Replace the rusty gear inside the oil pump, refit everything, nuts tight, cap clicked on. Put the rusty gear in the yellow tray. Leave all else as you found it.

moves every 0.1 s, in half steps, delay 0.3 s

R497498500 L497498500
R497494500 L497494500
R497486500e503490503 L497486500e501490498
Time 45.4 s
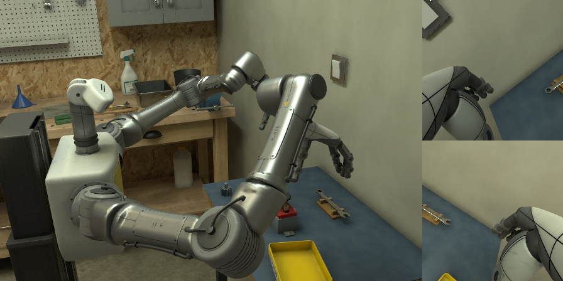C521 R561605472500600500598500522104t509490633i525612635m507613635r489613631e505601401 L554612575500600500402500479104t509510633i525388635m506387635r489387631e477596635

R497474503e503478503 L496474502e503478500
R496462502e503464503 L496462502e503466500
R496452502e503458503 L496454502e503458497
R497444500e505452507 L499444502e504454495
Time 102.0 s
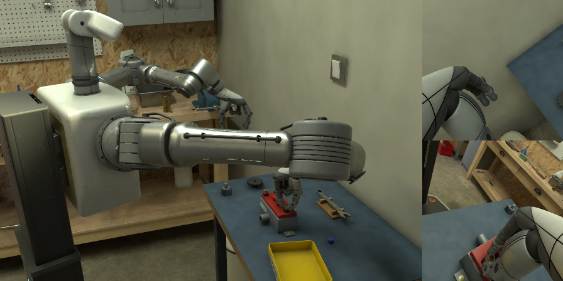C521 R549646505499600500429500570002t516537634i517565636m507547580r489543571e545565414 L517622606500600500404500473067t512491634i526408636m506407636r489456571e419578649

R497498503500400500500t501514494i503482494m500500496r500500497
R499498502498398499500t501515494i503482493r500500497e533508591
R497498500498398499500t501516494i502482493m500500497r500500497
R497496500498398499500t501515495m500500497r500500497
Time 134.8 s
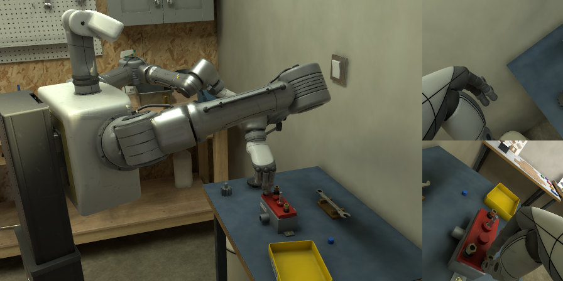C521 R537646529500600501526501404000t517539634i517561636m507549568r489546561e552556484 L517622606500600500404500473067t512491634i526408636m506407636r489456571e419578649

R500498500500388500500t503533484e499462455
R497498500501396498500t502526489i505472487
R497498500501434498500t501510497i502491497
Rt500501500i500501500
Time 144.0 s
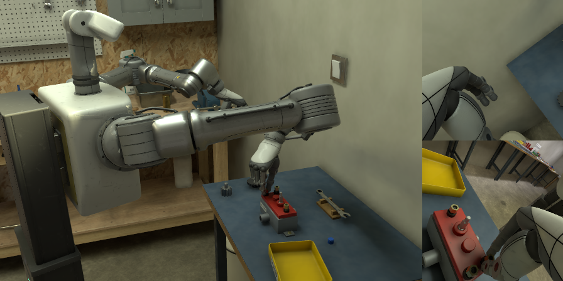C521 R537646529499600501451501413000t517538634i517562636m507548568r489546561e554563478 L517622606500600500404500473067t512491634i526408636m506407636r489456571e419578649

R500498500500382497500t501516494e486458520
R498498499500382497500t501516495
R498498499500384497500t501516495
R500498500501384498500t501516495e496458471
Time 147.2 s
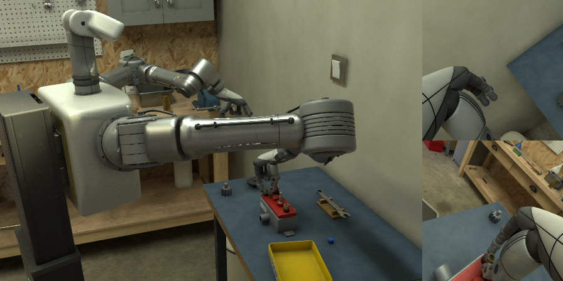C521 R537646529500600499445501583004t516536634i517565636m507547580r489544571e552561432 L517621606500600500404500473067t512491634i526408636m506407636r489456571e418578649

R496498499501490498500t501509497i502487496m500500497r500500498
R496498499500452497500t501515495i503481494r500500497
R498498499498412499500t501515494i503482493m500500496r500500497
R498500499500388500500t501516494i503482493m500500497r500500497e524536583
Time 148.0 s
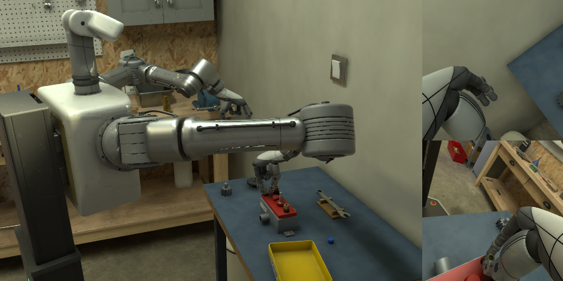C521 R537647529500600501408500539000t517539633i517562636m507547576r489544567e556567445 L517622606500600500404500473067t512491634i526408636m506407636r489456571e419577649

R498498499497382497500t501515495m500500497r500501497
R498498499498384496500t501515495m500500497
R500498500498384496500t501516495m500500497r500501498
R501498498498382496500t501516495m500501498
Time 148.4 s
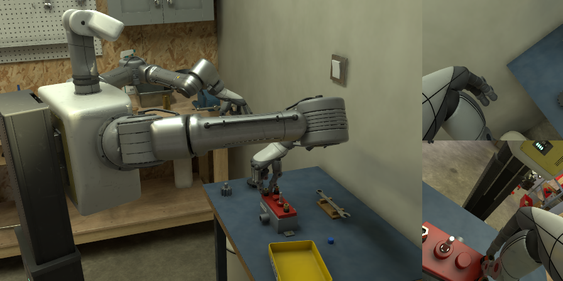C521 R537646529499600501409500458000t517538634i518562636m507547572r489544563e557567466 L517622606500600500404500473067t512491634i526408636m506407636r489456571e419578649

R500498500498382496500t501516495m500501498r500501499e483468564
R500498500498384496500t501516494
R500500500500384497500t501515494
R500500500500382497500t501515494r500501500
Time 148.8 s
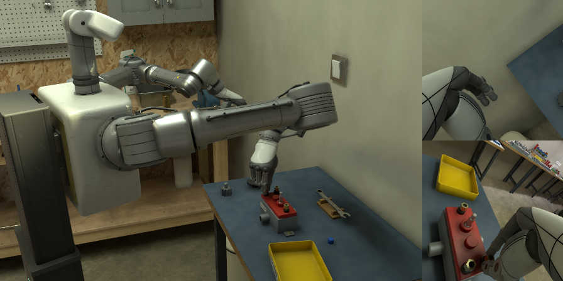C521 R537646529499600501460501408000t517538634i518562636m507548569r489545561e555564477 L517622606500600500404500473067t512491634i526408636m506407636r489456571e419578649

R500498500500382497500t501515495e489456507
R500498500501382498500t501515495
R500498500501382498500t501515495
R500498500501382498500t501516495e499456452
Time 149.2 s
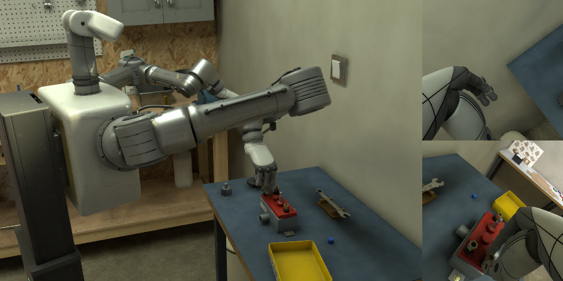C521 R537646529500600500551500414001t517538633i518562636m507548568r489547560e552555484 L517622606500600500404500473067t512491634i526408636m506407636r489456571e419578649

R497498500501392498500t501512496i502487495
R497498500501430498500t500504499i500496499
R497498500503480500500t500500499i500501500
R497500500502540501500t500499500
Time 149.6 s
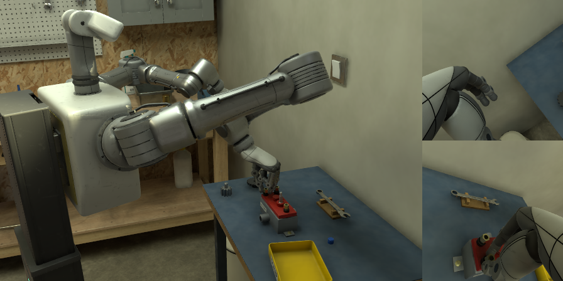C521 R537646529500600500598500480001t516538634i518561635m507548567r489547560e551546475 L517622606500600500404500473067t512491634i526408636m506407636r489456571e419578649

R497500500502586501500i500501500
R497500500500606500500t500499500e500534555
R498498499500610500500t500498500i500503500
R498500496499612502500t499496500i499506499m500499503r500499503
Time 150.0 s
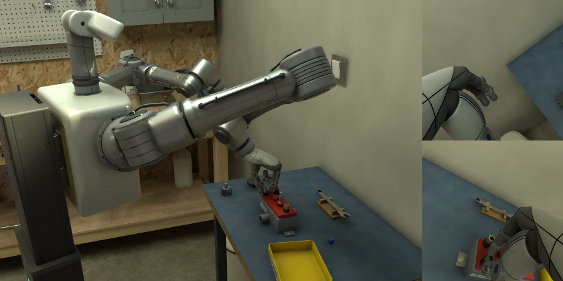C521 R537646529500600501599500490004t516536634i518563636m507548567r489547560e551546475 L517621606500600500404500473067t512491634i526408636m506407636r489456571e419578649

R498500496499610502500i499506499m500499505r500499506
R500500497500608500500i499503500m500499508r500499506
R498500499502608501500m500499507r500499505e509538492
R498500499502608501500m500501504r500498504
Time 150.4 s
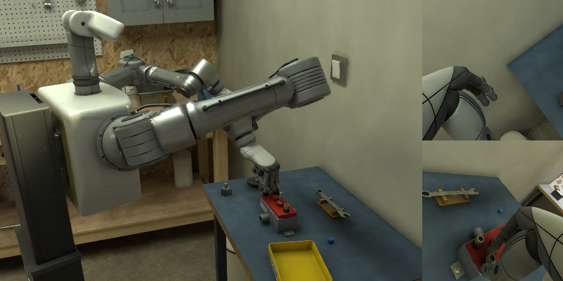C521 R537646529500600501556500417009t516533634i517568635m507548569r489546562e552556484 L517622606500600500404500473067t512491634i526408636m506407636r489456571e419578649

R500498497502608501500i500499500m500500502r500498504
R500498497502608501500m500500502
R498500496502608501500m500500502
R498500496502608501500m500500502e512520437
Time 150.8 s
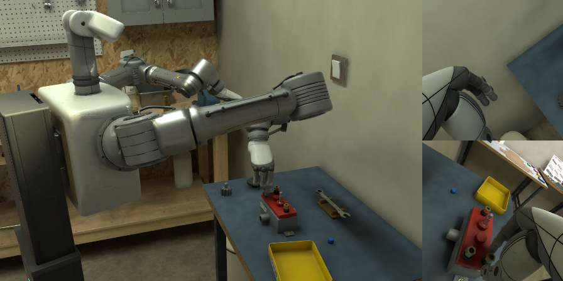C521 R537646529501600500491500400011t516532634i517571636m507547577r489545569e553562482 L517622606500600500404500473067t512491634i526408636m506407636r489456571e418578649

R500500497502608501500i500498500m500500502
R500498497503608500500t501503501i500495500
R500498497503602500500i500495500
R501500496504566501500t500503501i500494500
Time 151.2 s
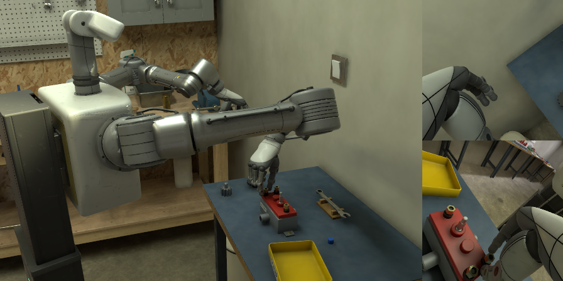C521 R537646529501600499417500444010t516532634i517570636m507547579r489543571e557567467 L517622606500600500404500473067t512491634i526408636m506407636r489456571e418577649

R498500496503526503500t501505500i501494500
Rt501506500i500499500
Rt500502499i500498499
R498500499501492498500t501507497i501491497m500500499r500500499
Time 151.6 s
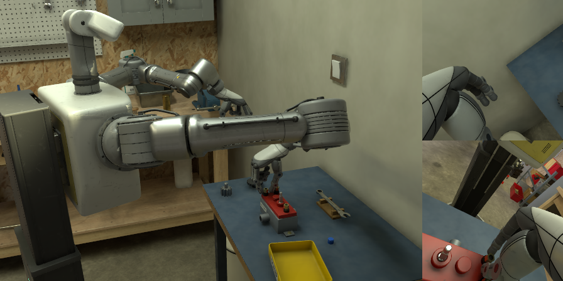C521 R537646529500600500400500497005t516535635i517565636m507547580r489543571e557568455 L517621606500600500404500473067t512491634i526408636m506407636r489456571e418578649

R498500499501456498500t501513495i502484495m500500497r500500497
R498498499501418498500t502518494i504481493m500500496
R497498500498398499500t501517495i503481493r500500497e496494594
R497498500498394499500t501517495m500500497r500500497
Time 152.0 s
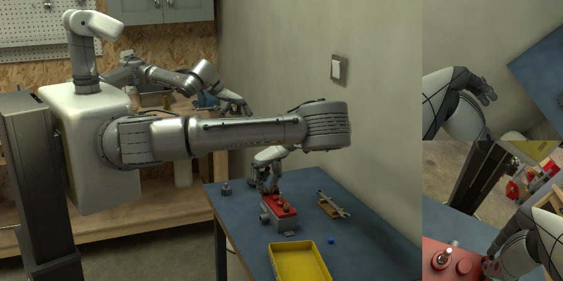C521 R537646529500600500400500497001t516538634i517563636m507547580r489543571e557569454 L517622606500600500404500473067t512491634i526408636m506407636r489456571e419578649

R498498499500394497500t501517494m500500497r500500497
R498498499500394497500t501516494m500500497r500500497e486480575
R498498499498394496500t501516494m500500497r500501497
R500498500497392497500t501517494m500500497r500501497
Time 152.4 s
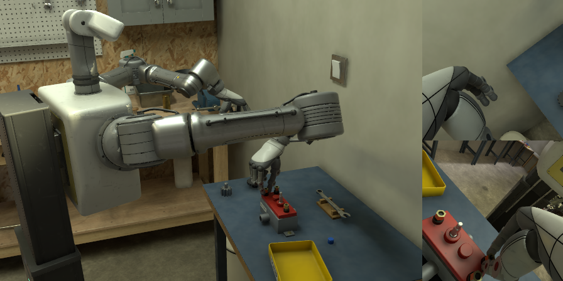C521 R537646529500600501422500437000t517539634i517562636m507547576r489543567e556568469 L517622606500600500404500473067t512491634i526408636m506407636r489456571e419578649

R500498500498392499500t501517494m500500497
R498498499500394497500t501517494m500500497r500501498e487464528
R498498499500394497500t501516494m500501497
R498498499500392497500t501516494r500501499
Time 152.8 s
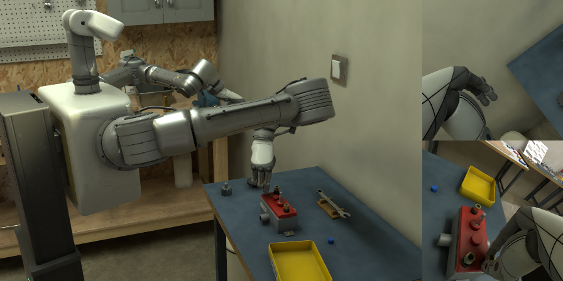C521 R537646529500600501496501400000t517539634i517562636m507547571r489544562e553561482 L517622606500600500404500473067t512491634i526408636m506407636r489456571e419578649

R498498499498394499500t501516494r499502499
R498498499498402499500t501516495
R498498499500436500500t501516495
Rt501517494
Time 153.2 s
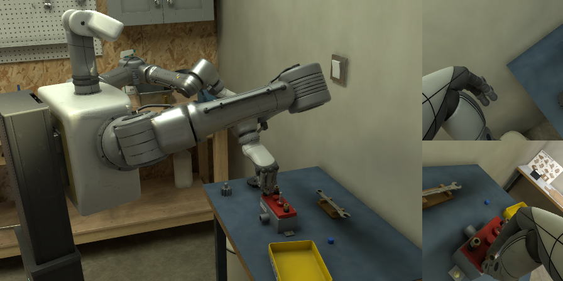C521 R537646529500600501559500420000t517539634i517562636m507548568r489545561e552555483 L517622606500600500404500473067t512491634i526408636m506407636r489456571e419578649

Rt501517494
Rt501517494
R497498500501500498500t501513496i503486495
Rt500504499i501495499
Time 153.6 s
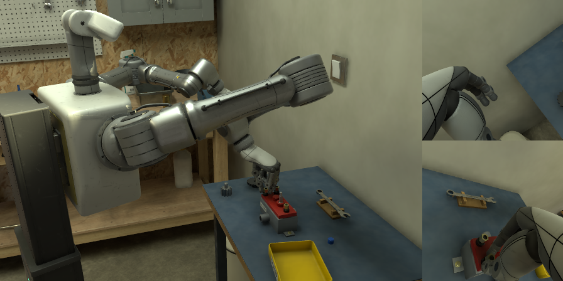C521 R537646529500600500590500456001t517538634i517562636m507548568r488547560e552551480 L517622606500600500404500473067t512491634i526408636m506407636r489456571e419578649

Rt500499500i500501500
hold
R498498499t500499500
R498488499t500499500i500500499e497490500
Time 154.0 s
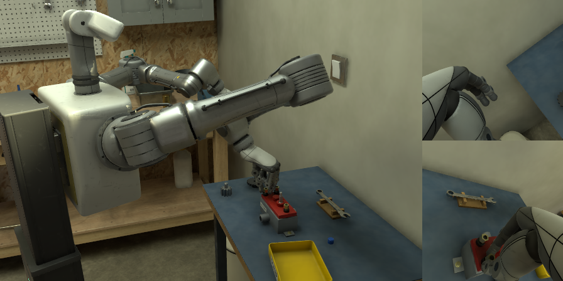C521 R537646529501600500590500456001t516538634i518563636m507548568r488547560e552551480 L517622606500600500404500473067t512491634i526408636m506407636r489456571e419578649

R500474497t500497500i500502500e495480493
R498454496t499495500i499506499m500500502r500499503e493470486
R497442497m500497505r501497507
R497448497i499503500m500499507r501497507
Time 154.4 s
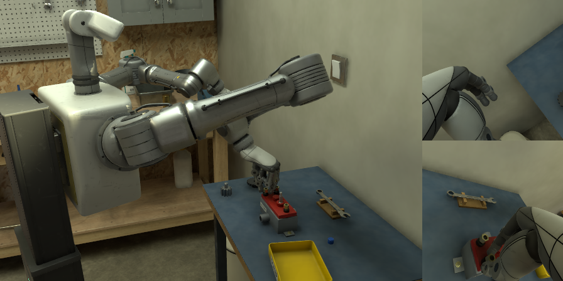C521 R537646529501600501590500456004t516537634i517565636m507548568r488547560e551550480 L517622606500600500404500473067t512491634i526408636m506407636r489456571e419578649

R500466497m500500504r500498506
R500484497i500499500m499500502r500499504
Rm499500502r500500503
R498498499
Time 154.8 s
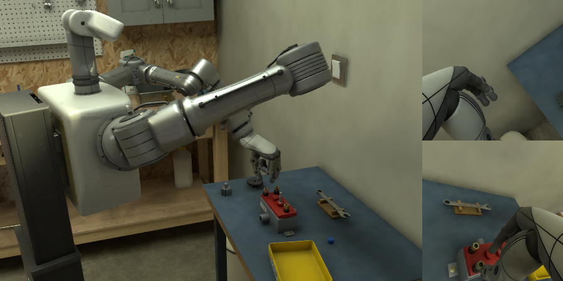C521 R537636529501600501590500456010t515532634i516570635m507546573r489544566e550543477 L517621606500600500404500473067t512491634i526408636m506407636r489456571e418578649

Rm500500502
Rm500500502
Rt499496501i499506502m500500502
Rt497483502i499520502m500501502
Rt495469501i500533500m500501502
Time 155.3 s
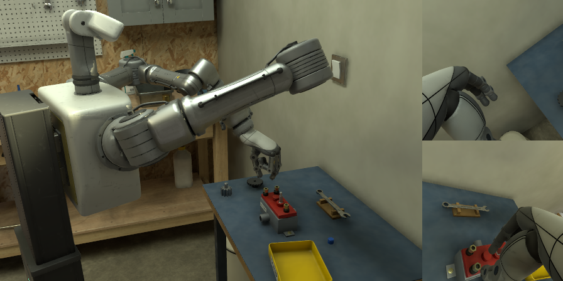C521 R537634529501600501590500455010t515532634i516570635m507546577r489544571e549542476 L517622606500600500404500473067t512491634i526408636m506407636r489456571e419578649

Rt495466498i501533497m500501502
Rt496475496i501522496
Rm500500501
hold
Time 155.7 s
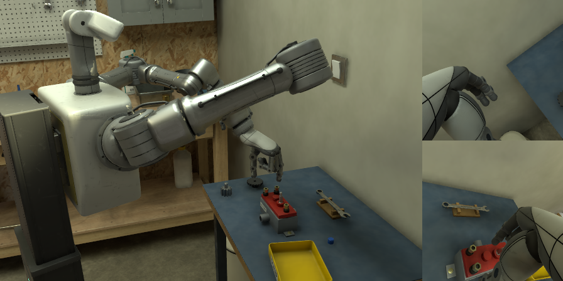C521 R537634529501600501590500455048t511508637i516597637m507547579r489544571e549542476 L517622606500600500404500473067t512491634i526408636m506407636r489456571e419578649

Rt500499500
hold
hold
Ri500500501
R498498499500504500500t501503501i500492502
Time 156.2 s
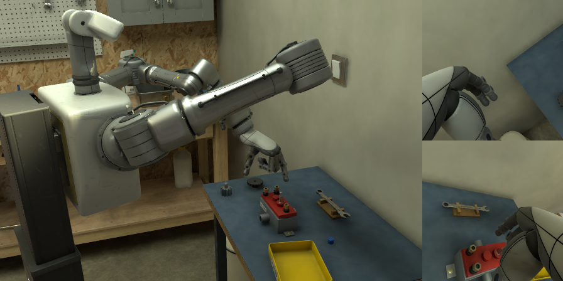C521 R537634529501600501590500455074t509490633i516613634m507547580r489544571e549542476 L517622606500600500404500473067t512491634i526408636m506407636r489456571e419578649

R498498499500512500500t501506501i500488502
R498500499500524500500t502509501i500487501
R498504499497542500500t502510500i500489499
R498506499497562500500t502509499i500490495
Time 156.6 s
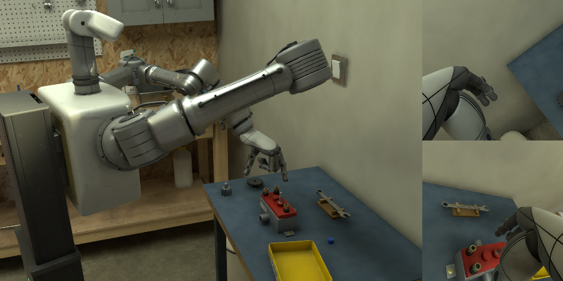C521 R537634529501600500589500454070t509492634i516608635m507547580r489544571e549542476 L517622606500600500404500473067t512491634i526408636m506407636r489456571e419578649

R498506499497578500500t502509498i500490492e496514536
R498506499497586500500t502509495i500490490e492506538
R497504500497588500500t502509492i500491493
R498506499497588500500t502509490i500491496
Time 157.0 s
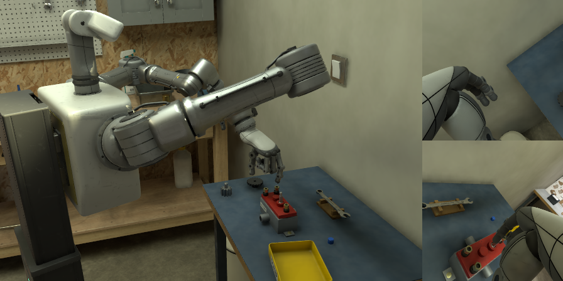C521 R537635529500600499561499421046t511506633i517589631m507547580r489544571e549545482 L517622606500600500404500473067t512491634i526408636m506407636r489456571e419578649

R500508497497588500500t502509493i501490499
R500508497497590500500t502510497i501490500
R500506497497588500500t501508499i500495500e513532482
R500506497497586500500t501506500i500496500
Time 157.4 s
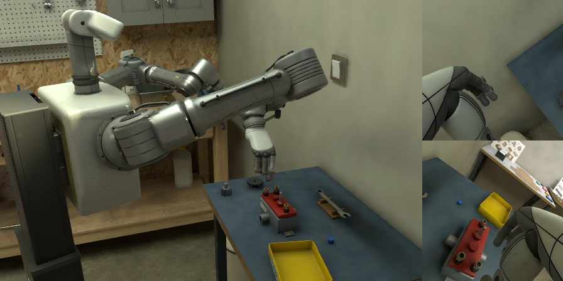C521 R537636529499600497510497401029t514517624i517578623m507547580r489544571e550548485 L517622606500600500404500473067t512491634i526408636m506407636r489456571e419578649

R500506497499578502500t500504500i500498500
R498504499499566502500t500503500
R500502497500546500500t501505500
R497500497500526500500t500502499i500498499
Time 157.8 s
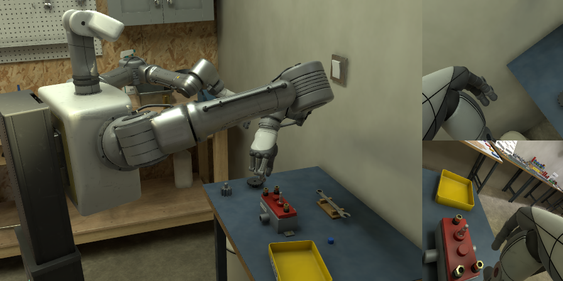C521 R537637529497600495449494414016t516526622i518571624m507547580r489544571e552555481 L517622606500600500404500473067t512491634i526408636m506407636r489456571e418578649

R497500497502512501500t500501500i500499500
hold
Rt500505499i500496498m500500499r500500499
Rt500500501i500499500r500499500
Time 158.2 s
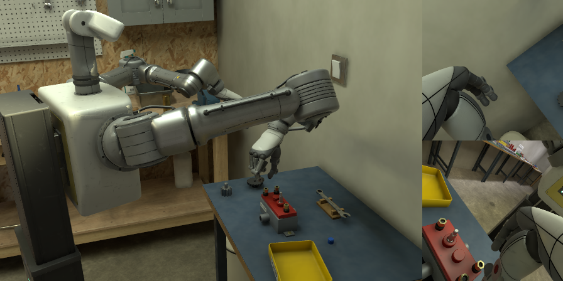C521 R537638529495600495426493433012t516530622i518569623m507547580r489544571e554558474 L517622606500600500404500473067t512491634i526408636m506407636r489456571e418578649

Rt500501500i500501500m500500501r500500501
Rm500500501
hold
hold
hold
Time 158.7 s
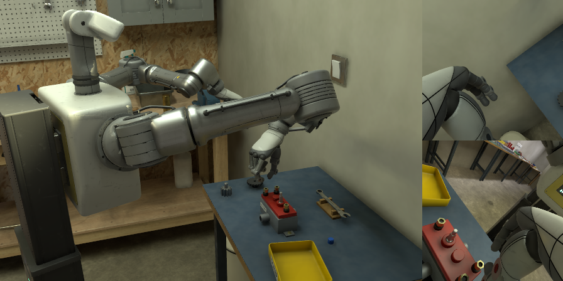C521 R537638529495600496426493433010t517532622i518570623m507547580r489544572e554558474 L517622606500600500404500473067t512491634i526408636m506407636r489456571e418578649

R498510499
R498522499498500499500
R500534497
R500538497e501522514
R500534497e501520511
R498524499t500501500i500499500e501516508
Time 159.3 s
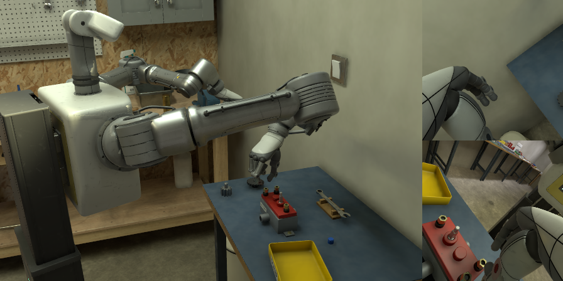C521 R537642529495600495426493433010t517532622i518570623m507547580r489544572e555561475 L517622606500600500404500473067t512491634i526408636m506407636r489456571e418578649

R497512497t501504500i501496500e500510506
hold
Rt501504500i500496500
Rt501504500i500496500
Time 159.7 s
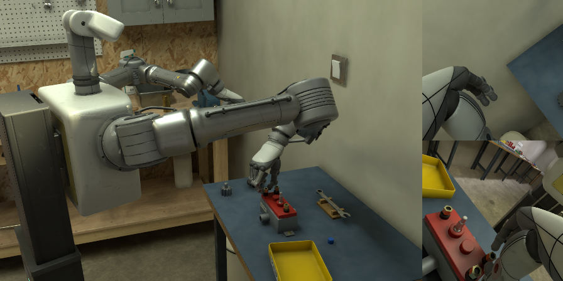C521 R537648529495600495426493433008t517533622i518568623m507547580r489544572e555563476 L517622606500600500404500473067t512491634i526408636m506407636r489456571e418578649

Rt500501500i500496500
Rt500499500i500495500
Rt500502499i500498499
Rt501507498i501495497m500500498r500500497
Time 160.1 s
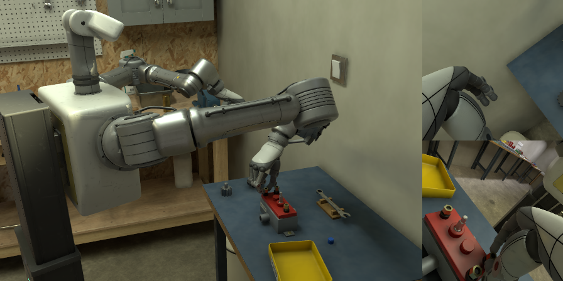C521 R537648529495600495426493433003t517536622i519563624m507547580r489544572e555563476 L517622606500600500404500473067t512491634i526408636m506407636r489456571e418578649

R498498499500494500500t501511497i502492496m500500496
R498498499500468500500t501510497r500500497
R497496497500440500500t501510497i501492496m500500497r500500497
R497494497500424500500t501510497i501491496m500500497r500500497
R497492497498426499500t501509497m500500497r500500497
R497488497498454499500t501509497m500500497r500501497
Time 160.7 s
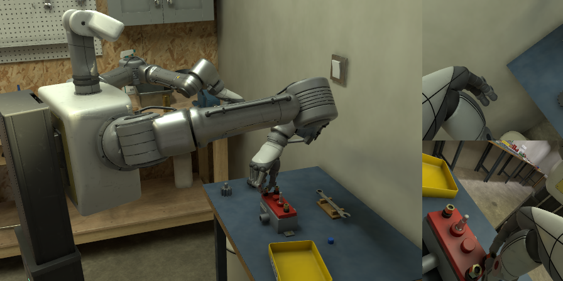C521 R537648529495600495432493427001t518538622i519563623m507547577r489544569e554563478 L517622606500600500404500473067t512491634i526408636m506407636r489456571e418578649

R499480502t501509497m500500497r500501497
R496476515500502500500
R487478534500510500500t501509497m500500497r500501497e488494532
R477492564500518500500
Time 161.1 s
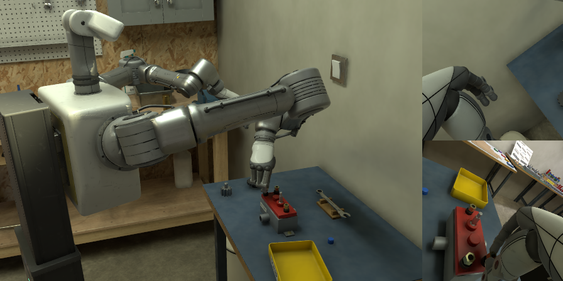C521 R536647529498600493472493404000t518538622i519563623m507547573r489544565e552559485 L517622606500600500404500473067t512491634i526408636m506407636r489456571e419578649

R473510585500524500500
R476550572500520500500t501509497m500501498r500501499
R484582544501514498500
R493594518
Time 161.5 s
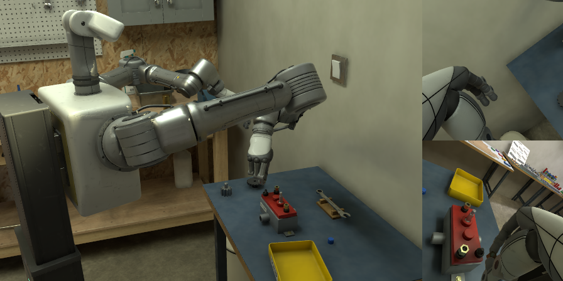C521 R534643536498600493466493406000t518538622i519562623m507547569r489545561e550558491 L517622606500600500404500473067t512491634i526408636m506407636r489456571e419578649

R499586502
R498562496
R498538496
hold
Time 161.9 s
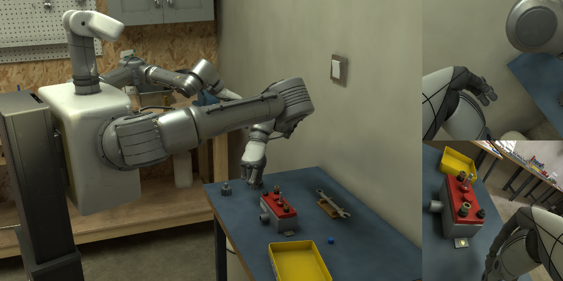C521 R531659548497600493456492410001t518538622i519562623m507548568r489546560e547574503 L517622606500600500404500473067t512491634i526408636m506407636r489456571e419578649

R500504497t501509497m500501500
Rt501509497
Rt500509497
Rt500507498i501493497
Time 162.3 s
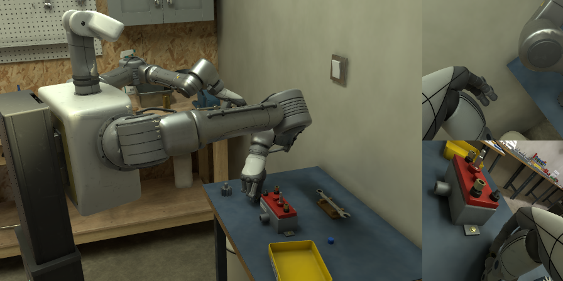C521 R531667547497600493456493410001t518539622i519563623m507548567r489546560e547577503 L517622606500600500404500473067t512491634i526408636m506407636r489456571e418578649

Rt500502499i500498499
Rt500499500i500501500
hold
Rt500499500i500501500
Rt500499500i500501500
R500498497t499497500i499503500
R500488497500502500500t499495500i499505500
R500470497t499495500
R498444499t500498500m500499505r500498504
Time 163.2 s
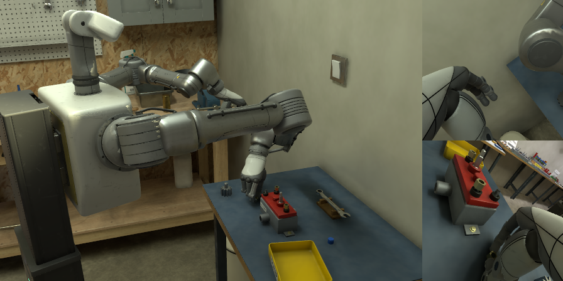C521 R531667547498600493456493410004t517536621i519565623m507549567r489546560e547577503 L517622606500600500404500473067t512491634i526408636m506407636r489456571e418578649

R497420497t500500501m500499506r500499506
R499402492500502500500t500500501m500500506r500499507e503438484
R506398481500508500500m500500506r500499506e506434471
R518412455500522500500m500499506r500499505
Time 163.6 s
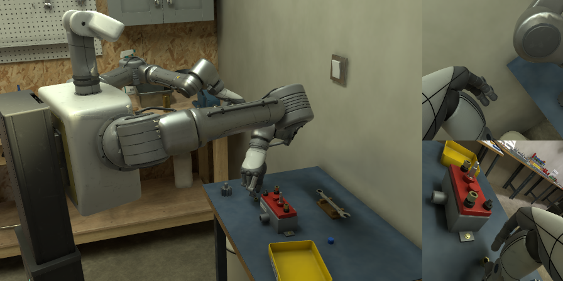C521 R531659548498600493456493411010t517532621i518569623m507548570r489545562e547573502 L517622606500600500404500473067t512491634i526408636m506407636r489456571e418578649

R530436428500536503500i500500501m500500502r500499503
R539464407500546503500m500500502
R543486397499552502500m500500502
R542498394499554502500
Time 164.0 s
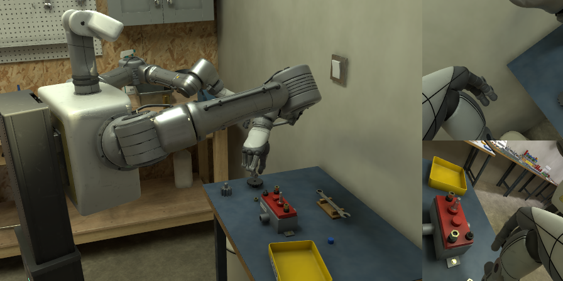C521 R533640542498600494447494416010t517532622i518569623m507547578r489544570e549560494 L517622606500600500404500473067t512491634i526408636m506407636r489456571e418578649

R541498396500552500500
R537498403500548500500e500494385
R533500415499544502500
R522504440499532502500
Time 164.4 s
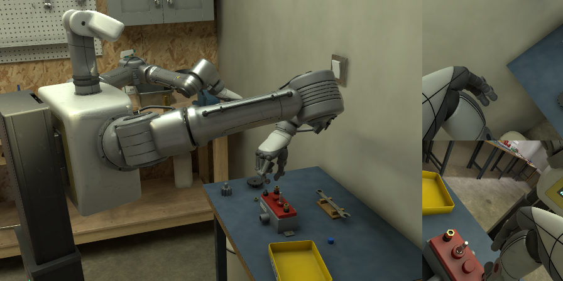C521 R543637519495600497417494444010t517532622i518570624m507547580r489543571e555557461 L517622606500600500404500473067t512491634i526408636m506407636r489456571e418578649

R513508466500518500500
R505506488
hold
R497498500
